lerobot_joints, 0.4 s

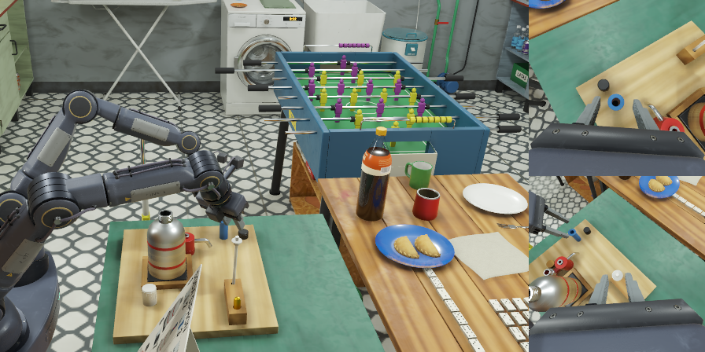R joints -14 38 -1 52 2 70 139, 643 -87 259, 34 41 -85, 77 -64 0, 30. L joints 2 34 -1 76 4 45 133, 639 210 120, 42 -33 -84, -61 -79 0, 58. Torso joints 403. Base. Camera 499 -1351 1041, 15 88 -46, 99 -14 5
{"right_j1.pos": -14.2, "right_j2.pos": 37.7, "right_j3.pos": -1.1, "right_j4.pos": 51.9, "right_j5.pos": 1.6, "right_j6.pos": 69.6, "right_j7.pos": 139.0, "right_grip.pos": 27, "left_j1.pos": 2.3, "left_j2.pos": 34.0, "left_j3.pos": -0.8, "left_j4.pos": 75.9, "left_j5.pos": 3.9, "left_j6.pos": 45.0, "left_j7.pos": 132.7, "left_grip.pos": 53, "t1.pos": 403.3, "forward.pos": 0.0, "left.pos": 0.0, "turn_left.pos": 0.0}

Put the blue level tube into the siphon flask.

{"right_j1.pos": -14.2, "right_j2.pos": 37.7, "right_j3.pos": -1.1, "right_j4.pos": 52.0, "right_j5.pos": 1.6, "right_j6.pos": 69.6, "right_j7.pos": 139.0, "right_grip.pos": 27, "left_j1.pos": 2.7, "left_j2.pos": 36.9, "left_j3.pos": -0.8, "left_j4.pos": 76.1, "left_j5.pos": 4.4, "left_j6.pos": 41.9, "left_j7.pos": 131.8, "left_grip.pos": 53, "t1.pos": 403.3, "forward.pos": 0.0, "left.pos": 0.0, "turn_left.pos": 0.0}
